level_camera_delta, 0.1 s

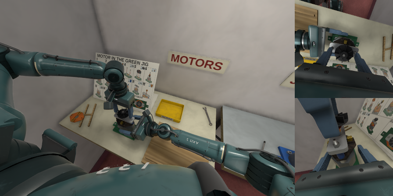R -103 493 322, -86 31 40, 42 0 91, 84. L -110 405 325, -1 100 -1, -91 0 42, 70. Base. Head 24 44. Camera 554, 0 69 72, 100 0 0

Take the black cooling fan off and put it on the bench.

R501500500500500500462 L500500500500500500460 B500500500 E500500
